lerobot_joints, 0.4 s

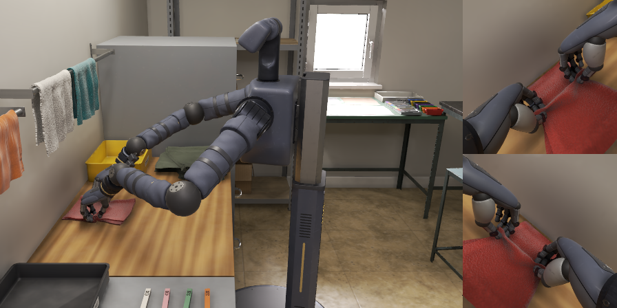R joints 73 0 -96 65 48 -42 57, 605 163 21, 0 18 -98, 88 47 9, 5, tips 17 42 122, 21 60 125, 4 64 125, -13 60 122, -27 59 110. L joints 36 57 -50 102 40 -49 47, 575 280 20, 9 -16 -98, -100 1 -9, 5, tips 17 -41 122, 21 -60 125, 3 -62 125, -13 -57 122, -27 -58 109. Torso joints 669. Base. Camera -168 1533 731, 21 -92 -33, -98 -22 1
{"right_j1.pos": 72.9, "right_j2.pos": 0.0, "right_j3.pos": -95.6, "right_j4.pos": 64.7, "right_j5.pos": 48.0, "right_j6.pos": -42.1, "right_j7.pos": 56.7, "right_grip.pos": 5, "right_thumb_x.pos": 16.6, "right_thumb_y.pos": 41.7, "right_thumb_z.pos": 121.9, "right_index_x.pos": 21.1, "right_index_y.pos": 60.1, "right_index_z.pos": 124.8, "right_middle_x.pos": 3.7, "right_middle_y.pos": 63.7, "right_middle_z.pos": 124.8, "right_ring_x.pos": -12.8, "right_ring_y.pos": 59.6, "right_ring_z.pos": 122.3, "right_little_x.pos": -27.2, "right_little_y.pos": 58.8, "right_little_z.pos": 109.6, "left_j1.pos": 36.1, "left_j2.pos": 57.0, "left_j3.pos": -49.9, "left_j4.pos": 102.3, "left_j5.pos": 40.5, "left_j6.pos": -49.3, "left_j7.pos": 46.6, "left_grip.pos": 5, "left_thumb_x.pos": 17.3, "left_thumb_y.pos": -41.4, "left_thumb_z.pos": 122.1, "left_index_x.pos": 21.4, "left_index_y.pos": -60.3, "left_index_z.pos": 125.0, "left_middle_x.pos": 3.4, "left_middle_y.pos": -62.3, "left_middle_z.pos": 124.5, "left_ring_x.pos": -12.5, "left_ring_y.pos": -56.8, "left_ring_z.pos": 122.0, "left_little_x.pos": -27.2, "left_little_y.pos": -58.0, "left_little_z.pos": 109.5, "t1.pos": 669.2, "forward.pos": 0.0, "left.pos": 0.0, "turn_left.pos": 0.0}

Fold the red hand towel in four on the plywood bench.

{"right_j1.pos": 75.6, "right_j2.pos": 1.6, "right_j3.pos": -93.6, "right_j4.pos": 68.4, "right_j5.pos": 50.2, "right_j6.pos": -45.7, "right_j7.pos": 56.1, "right_grip.pos": 0, "right_thumb_x.pos": 17.7, "right_thumb_y.pos": 61.4, "right_thumb_z.pos": 112.8, "right_index_x.pos": 20.2, "right_index_y.pos": 46.0, "right_index_z.pos": 119.7, "right_middle_x.pos": 4.2, "right_middle_y.pos": 55.9, "right_middle_z.pos": 121.8, "right_ring_x.pos": -12.6, "right_ring_y.pos": 57.0, "right_ring_z.pos": 121.5, "right_little_x.pos": -27.2, "right_little_y.pos": 58.7, "right_little_z.pos": 109.6, "left_j1.pos": 38.8, "left_j2.pos": 58.8, "left_j3.pos": -48.6, "left_j4.pos": 105.0, "left_j5.pos": 44.7, "left_j6.pos": -53.5, "left_j7.pos": 45.7, "left_grip.pos": 0, "left_thumb_x.pos": 17.9, "left_thumb_y.pos": -61.2, "left_thumb_z.pos": 113.0, "left_index_x.pos": 20.4, "left_index_y.pos": -45.3, "left_index_z.pos": 120.0, "left_middle_x.pos": 4.3, "left_middle_y.pos": -53.6, "left_middle_z.pos": 122.4, "left_ring_x.pos": -12.5, "left_ring_y.pos": -55.4, "left_ring_z.pos": 122.0, "left_little_x.pos": -27.2, "left_little_y.pos": -58.3, "left_little_z.pos": 109.5, "t1.pos": 669.2, "forward.pos": 0.0, "left.pos": 0.0, "turn_left.pos": 0.0}
